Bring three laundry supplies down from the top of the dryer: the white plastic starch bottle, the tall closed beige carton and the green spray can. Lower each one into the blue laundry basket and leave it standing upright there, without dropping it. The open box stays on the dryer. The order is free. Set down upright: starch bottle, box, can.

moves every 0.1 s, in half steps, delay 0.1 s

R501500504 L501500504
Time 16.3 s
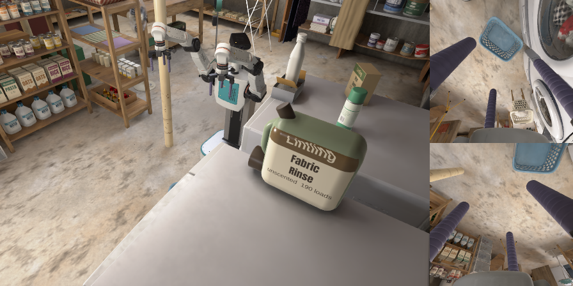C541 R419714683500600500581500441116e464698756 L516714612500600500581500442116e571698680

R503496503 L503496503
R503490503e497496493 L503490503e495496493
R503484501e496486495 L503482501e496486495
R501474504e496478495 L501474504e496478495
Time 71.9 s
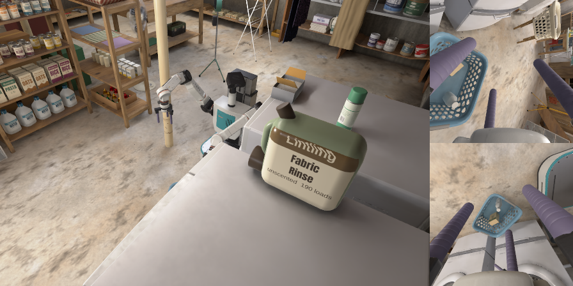C541 R417826688500600500511500599100e446777781 L497840562470557424455421458116e592778668

R503458501e500460494 L501456502e497462497
R501460502e499460496 L503460501e496462495
R501458502e499460496 L503460501e496462495
R501456502e500460494 L501456502e496462495
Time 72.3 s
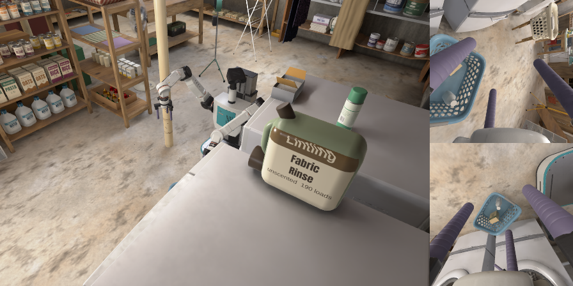C541 R417817688501600500511500599100e446768781 L497831562470557424455421458116e592769669

R503458501e498462494 L501456502e494462496
R501456502e498462494 L501456502e495462498
R501458502e500462494 L501458502e496464495
R501460502e500462494 L501458502e496464495
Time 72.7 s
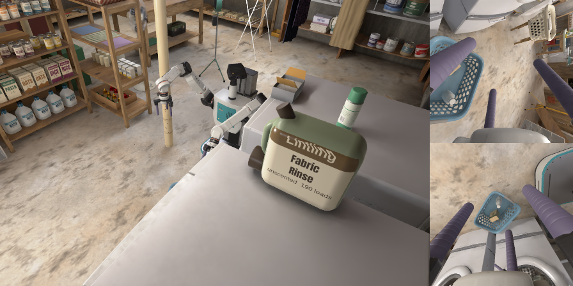C541 R417808688501600500511500599100e446759781 L497822562470557424455421458116e592760669

R503460501e498462494 L503460501e496464495
R503460501e498462494 L503460501e494464496
R501462502e498464494 L501460502e494464496
R501458502e500462494 L501458502e496464495
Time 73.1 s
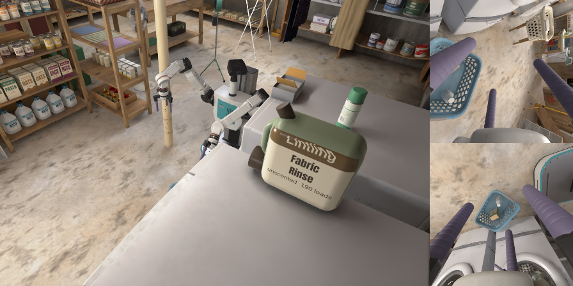C541 R417799688501600500511500599100e446750781 L497813562470557424455421458116e592751669

R501458502e498462494 L501458502e496464495
R501456502e500462494 L501456502e496464495
R501460502e500462494 L501458502e494464496
R503458501e498462494 L503458501e496464495
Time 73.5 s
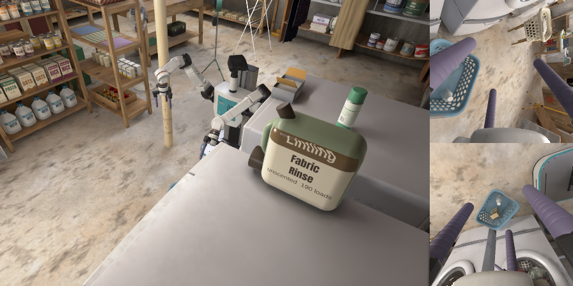C541 R417790688501600500511500599100e446741781 L497804562470557424455421458116e592742669

R503460501e496462495 L503462501e496464495
R501458502e498462494 L501458502e494464496
R501458502e500462494 L501458502e494464496
R501460502e500462494 L501458502e496464495
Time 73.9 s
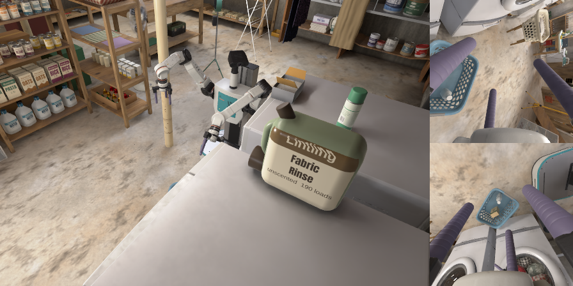C541 R417781688501600500511500599100e446732782 L497796562470557424455421458116e592733669

R503460501e498462494 L503460501e496464495
R503458501e498462494 L501458502e496464495
R501458502e500462494 L501456502e496464495
R501458502e500462494 L501458502e494464496
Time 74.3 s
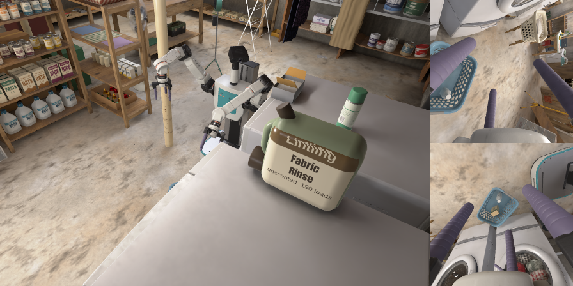C541 R417772688500600500511500599100e446723782 L497787562470557424455421458116e592724669

R501460502e498462494 L503460501e494464496
R501464502e496462495 L503464501e494464496
R501470502e494464496 L501470502e493464494
R503478501e494474496 L501478502e493474494
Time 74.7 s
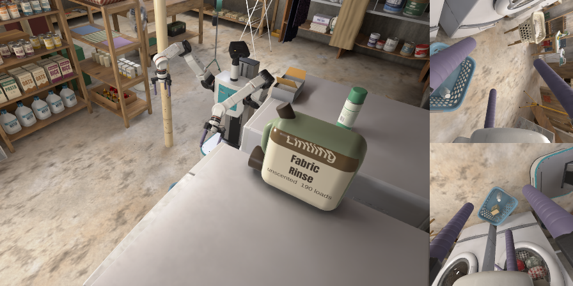C541 R417764688501600500511500599100e446715782 L497778561470557424455421458116e592715669

R503486501e498486494 L501484502e494488496
R501492502
hold
L503496501
